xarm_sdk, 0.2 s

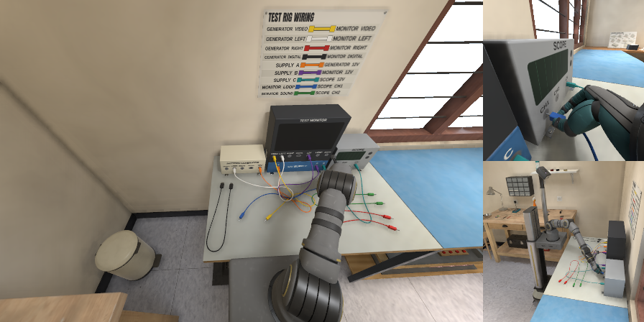R 603 -416 50, 70 0 -71, -1 -100 0, 0, tips 14 31 103, 13 48 105, 6 38 53. Base. Head -3 45. Camera 21 153 718, 71 -4 -71, -5 -100 0
arm.set_servo_cartesian([603.0, -415.8, 50.3, 180.0, -44.7, -0.3])
arm.set_gripper_position(0)
arm.move_thumb(13.8, 30.5, 103.5)
arm.move_index(13.4, 48.2, 105.0)
arm.move_middle(5.7, 37.9, 52.9)
base.move(0.0, 0.0, 0.0)
head.move(-3.0, 44.9)

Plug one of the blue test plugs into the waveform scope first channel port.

arm.set_servo_cartesian([608.4, -413.7, 50.1, 179.9, -44.8, -0.2])
arm.move_thumb(18.5, 63.6, 83.8)
arm.move_index(21.3, 14.7, 82.5)
arm.move_middle(5.7, 37.9, 53.1)
base.move(0.0, 0.1, 0.0)
head.move(-3.2, 44.9)
